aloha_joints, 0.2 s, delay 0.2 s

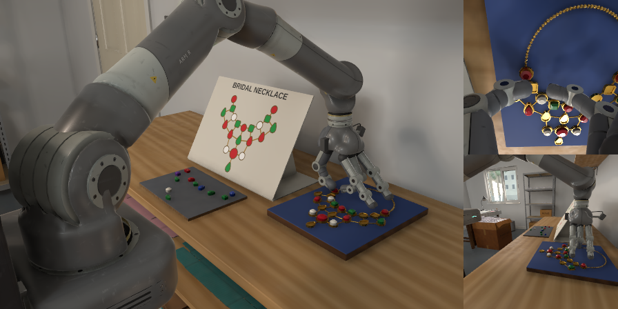R joints -22 57 -28 71 5 69 67, 737 53 841, -1 -6 -100, -6 -100 6, 18, tips 0 -24 162, 30 125 157, 0 18 160, -30 122 160. Torso joints 725. Camera -101 -518 1324, 60 72 -36, 76 -65 -3
[-0.384, 0.997, -0.495, 1.238, 0.087, 1.196, 1.167, 0.12, 0.000, -0.024, 0.162, 0.030, 0.125, 0.157, 0.000, 0.018, 0.160, -0.030, 0.122, 0.160, 0.725]

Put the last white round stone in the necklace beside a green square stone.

[-0.507, 0.803, -0.504, 1.616, 0.130, 0.978, 1.191, 0.10, 0.000, -0.021, 0.158, 0.030, 0.124, 0.158, 0.000, 0.017, 0.160, -0.030, 0.125, 0.156, 0.726]
